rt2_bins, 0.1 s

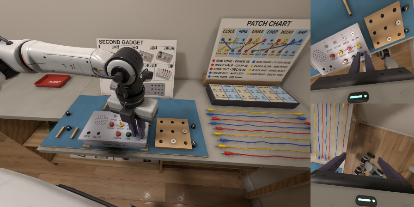R 300 -386 254, 0 0 -100, -94 -33 0, 128. L 347 149 82, 1 0 -100, -2 -100 0, 16. Base. Camera 147 24 457, 68 21 -70, 30 -95 0

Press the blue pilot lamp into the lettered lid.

0 128 128 128 128 128 128 0 128 128 130 128 128 128 254 128 128 128
